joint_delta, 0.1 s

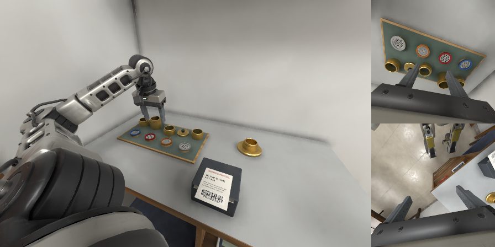R joints 123 41 -73 108 -51 115 -100, 306 -152 303, 0 0 -100, 0 100 0, 110. L joints 126 103 -100 106 -98 107 -146, 307 541 133, 16 11 -98, -54 84 0, 66. Torso joints 388. Base. Head 52 29. Camera 96 71 388, 54 68 -49, 78 -62 0

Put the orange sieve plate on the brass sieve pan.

L486491495510491494600500 B500500500 E499500
